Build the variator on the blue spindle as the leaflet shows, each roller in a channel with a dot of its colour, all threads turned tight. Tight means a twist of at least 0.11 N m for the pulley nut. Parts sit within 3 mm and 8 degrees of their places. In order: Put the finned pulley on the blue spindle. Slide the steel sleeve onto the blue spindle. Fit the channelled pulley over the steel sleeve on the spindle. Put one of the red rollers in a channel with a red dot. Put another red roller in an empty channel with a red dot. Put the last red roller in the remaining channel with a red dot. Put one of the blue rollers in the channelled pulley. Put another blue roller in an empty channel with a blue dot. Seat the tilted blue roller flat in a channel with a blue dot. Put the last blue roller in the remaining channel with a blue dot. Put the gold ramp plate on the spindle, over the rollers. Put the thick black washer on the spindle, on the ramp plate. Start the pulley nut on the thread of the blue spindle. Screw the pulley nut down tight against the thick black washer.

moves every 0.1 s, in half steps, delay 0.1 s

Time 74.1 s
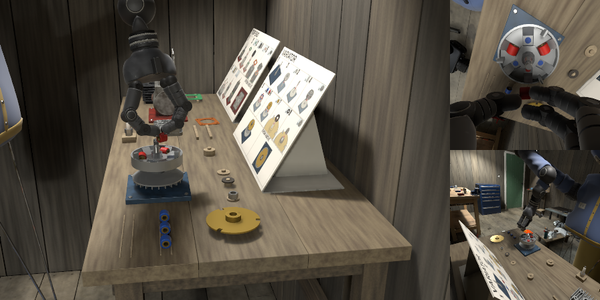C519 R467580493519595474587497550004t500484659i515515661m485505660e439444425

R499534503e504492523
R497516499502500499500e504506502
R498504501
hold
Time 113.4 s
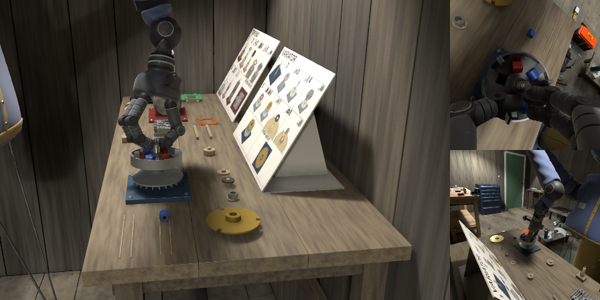C519 R458590505487590458418466455002t500487657i515509660m485513659e447442460

R496498500e501498506
R494494501e499496505
R494490501m500499500e498494504
R495486503t500501500i500497499
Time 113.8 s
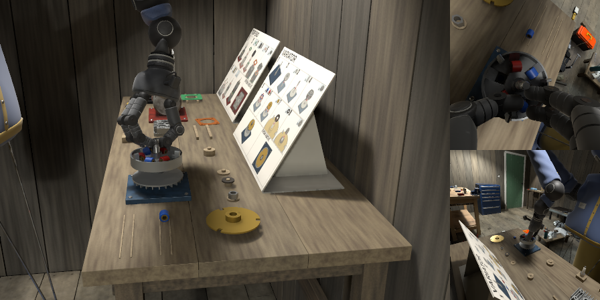C519 R457589505486590458418466455001t500486657i515507660m485512659e446440461

Rm500499500
R497494502m500499500
Rt500501500m500499500
R499496503499502498500
R498484504502514492500t500499500i500502500m500501500
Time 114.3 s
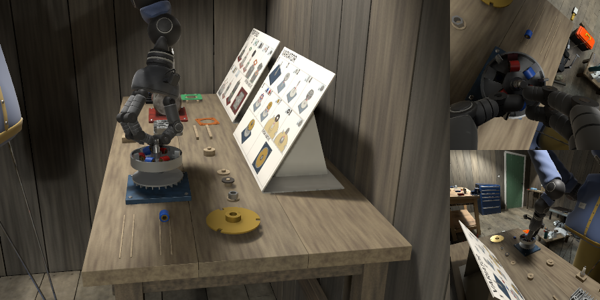C519 R457588505486589458418466455000t500488657i515506659m485511659e446439461

R495470503505528485500t500495501i500508501m500504501
R494470501507548477500t500493501i500511501m500506501
R492478502509564472500i500510501
R492488502510572471500i500506500e491514419
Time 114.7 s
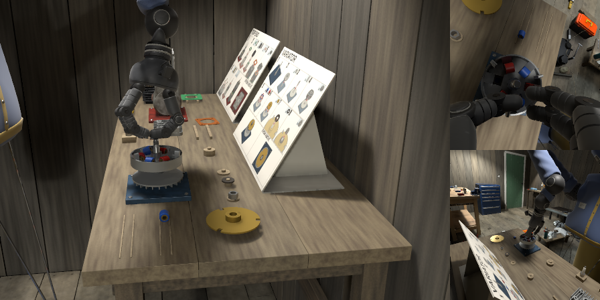C519 R457583505488593464405478476009t500483658i515514660m485515660e443439449

R493492504511574472500e490516417
R491494505512576474500m500501500e490522417
R491496505514578477500e491528415
R490498503515578479500e488532414
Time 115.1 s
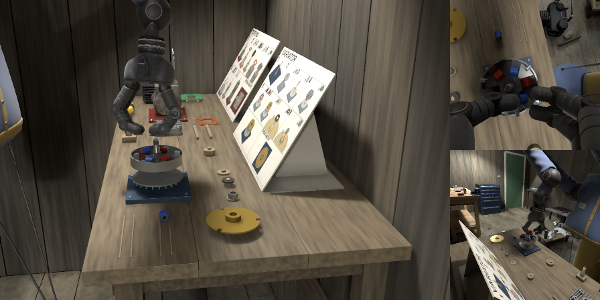C519 R455582506491597477404498529014t500481658i515518660m485517660e441442433

R490498503516578484500e487534417
R490500503515580486500e487538417
R493502504516578488500e488540421
R493510504516570492500e488542430
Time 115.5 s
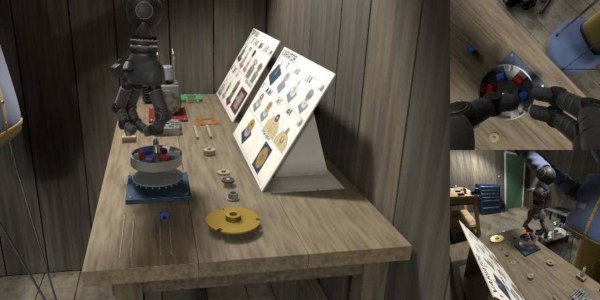C519 R454583507494600492435502576015t500481658i515518660m485518660e438449417

R495516503516560495500
R495522503510540497500
R497526502504520500500
R498516504
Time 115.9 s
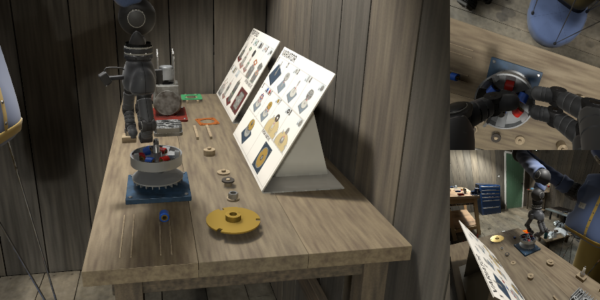C519 R453587507497600502467497594015t500481658i515518660m485518660e438456409

hold
hold
hold
R499498503
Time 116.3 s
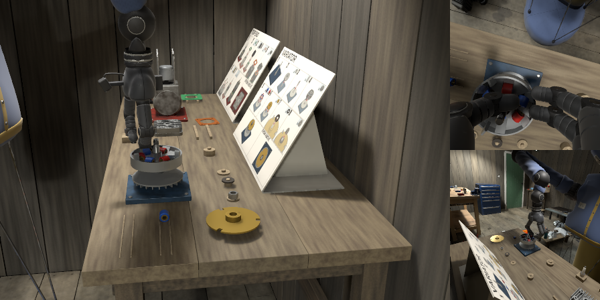C519 R453588507497600502468497595015t500481658i515518660m485518660e438457408

hold
hold
hold
R501504502501496502500
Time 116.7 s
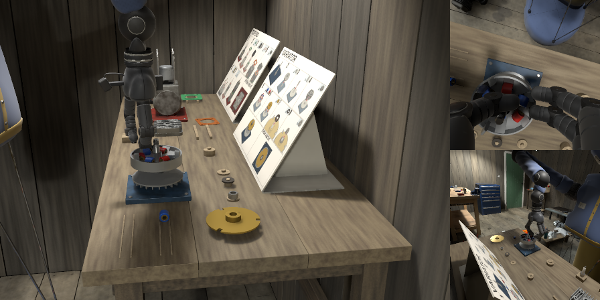C519 R453588507496600503468496595015t500481658i515518660m485518660e438457409

R504510500503492505500
R504512500504494507500
R502510499502496503500
R500508500
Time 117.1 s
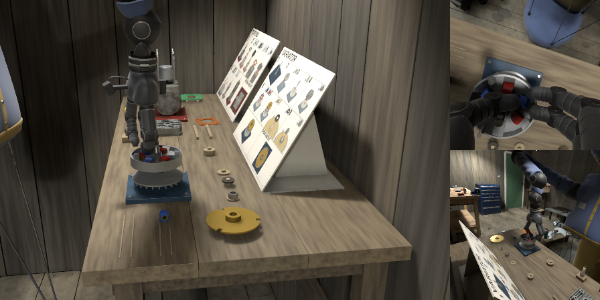C519 R454591507493600505464493593015t500481658i515518660m485518660e439460407

R499504503
R499502503500500500500
hold
hold
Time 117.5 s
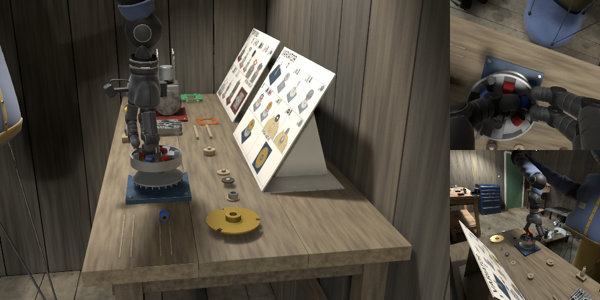C519 R454592507493600504463493593014t500481658i515518660m485518660e440460407

Rt500500501
hold
hold
hold
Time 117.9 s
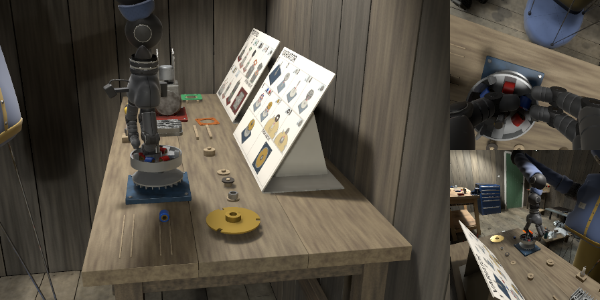C519 R454592507493600504463493593014t500482658i515518660m485518660e440460407

R497500502t500503501i500496500m500496500
Rt500504501i500495500m500495500
Rt500499500i500495500m500495500
Rt500498500i500495500m500500499
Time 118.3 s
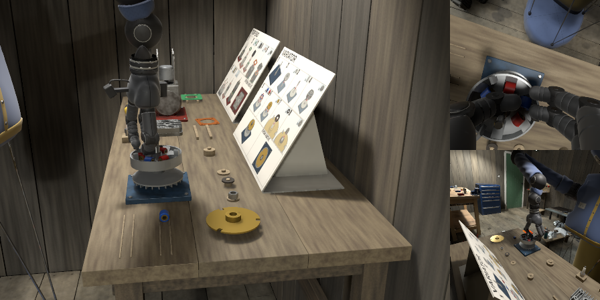C519 R454592507493600504463493593010t500483659i515514660m485517661e440460407

Ri500495500
Ri500495500
Rt500501500i500500499m500499500
Rt500503499i500500499m500497499
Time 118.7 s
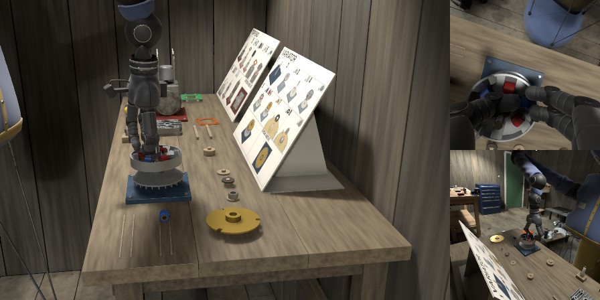C519 R454592507493600504463493593008t500482658i515509660m485516660e440460407

hold
Rm500497499
hold
hold
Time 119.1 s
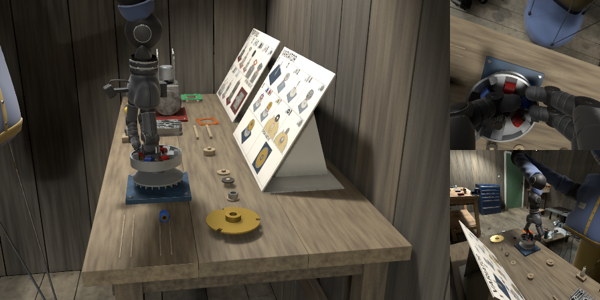C519 R454592507493600504463493593008t500483658i515509659m485516660e440460407

Rm500496499
R498498504
R498496504
hold
R498496501t500501500m500497499
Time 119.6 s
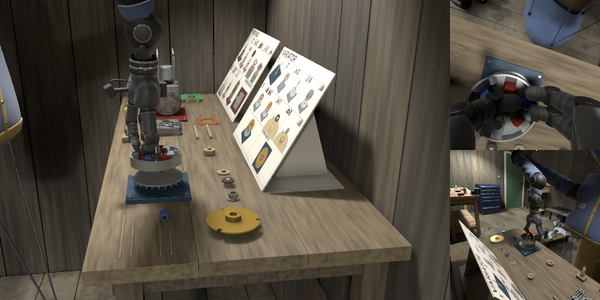C519 R454592507493600504463493593007t500483658i515509659m485515660e440460407

R498496501m500498499
R498494501t500501500i500499500m500498499
R497492502
R497488502t500501500
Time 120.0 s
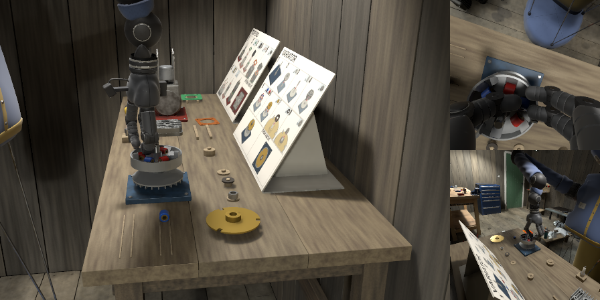C519 R454591507493600505463493593005t500484658i515509659m485513660e439460407

R497488502t500501500m500499500e494494494
Rt500505501i500498501m500496501e495496496
hold
R499498503t500505500m500495500
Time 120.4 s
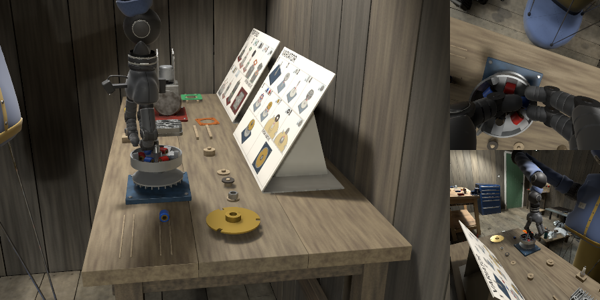C519 R454590507493600505463493593000t500487658i515508660m485511660e438459407

Rt500502500m500499500
Rt500501499i500498499m500498499
Rt500502499i500498499
Ri500498499m500498499
Rt500501499
Rt500498500i500502500m500502500
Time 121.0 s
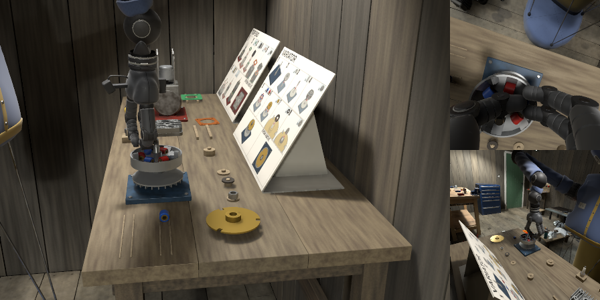C519 R454590507493600505463493593000t500491658i515506660m485507659e438459407

Rt500491501i500510500m500509500
Rt500487501i500515501m500514501
Rt500489501i500514501
hold
Rm500503500
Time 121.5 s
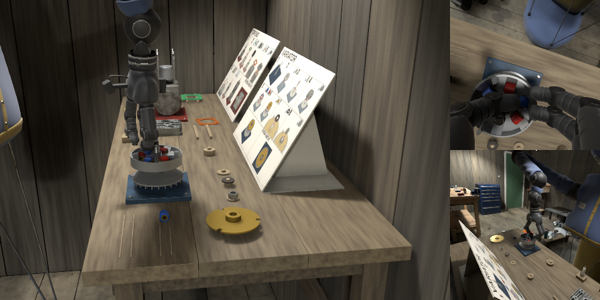C519 R454590507493600505463493593019t500478659i515520660m485520660e438459407

hold
hold
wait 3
R496480500t500493500i500506500m500507500
R494462501t500486501i500515502m500515503
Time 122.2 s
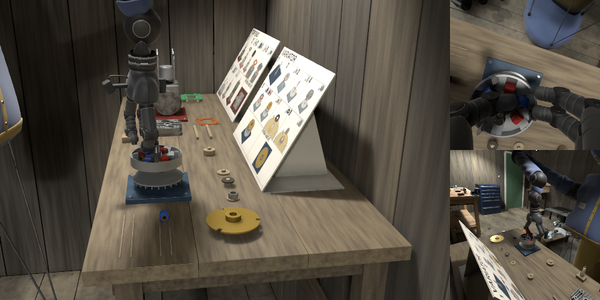C519 R454589507493600505463493593022t500477659i515522661m485522660e438458406

R497454502498506501500t500484508i500522515m500522515
R499462505497514502500t500478517i500524517m500524517
R505474509495522503500t500480515i500516511m500516511
R509486511494528501500i500511505m500512505e505490516
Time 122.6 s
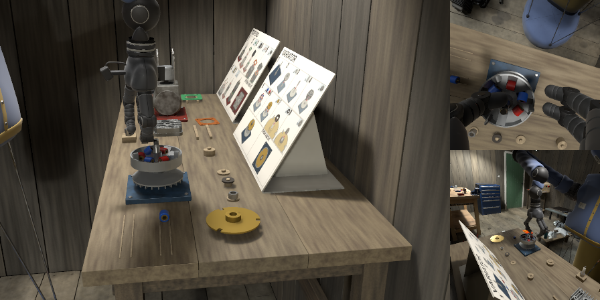C519 R453581507493600504470494595070t500455671i515548676m485547675e436454407

R511492510494532501500e507494519
R508494509494532501500t500497500i500504501m500504501
R508496509495530503500t500498499
R509498511494530501500t500498500
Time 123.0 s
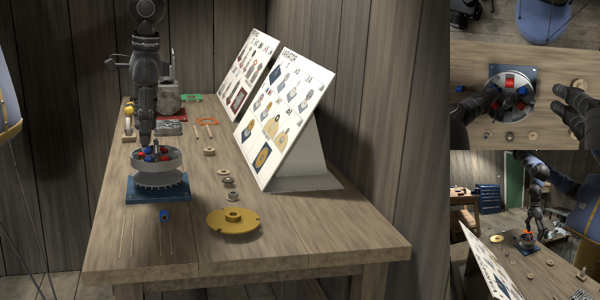C519 R456580509492600501492498600088t500444677i515555678m485555678e437453411

R512498512492532502500
R509498511492532502500
R509498511494532501500e510502517
R509498511493530500500
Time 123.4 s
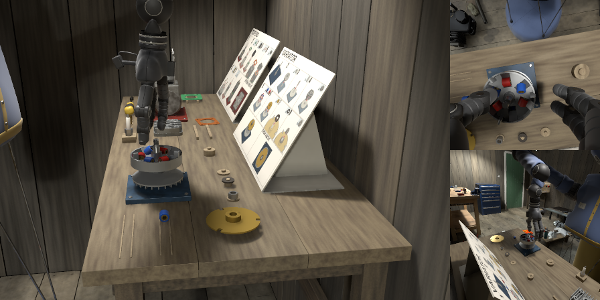C519 R458580511490599498515503599090t500443677i515555678m485555678e440453415

R511498510493530500500
R511498510493530500500
R511498510493532500500
R509498511493530500500
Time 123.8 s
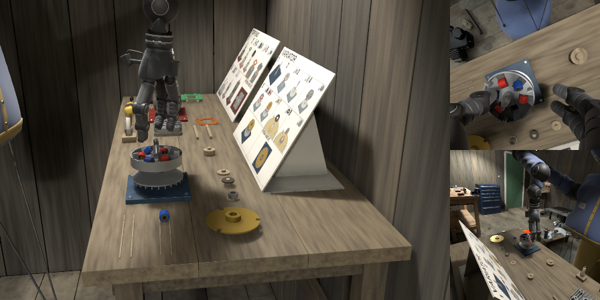C519 R461580512489599495536508593090t500443677i515555678m485555678e443454420

R509498511493530500500e511502522
R509498511493532500500e510500524
R509498511492532498500e509500523
R509498511492530498500e505488527
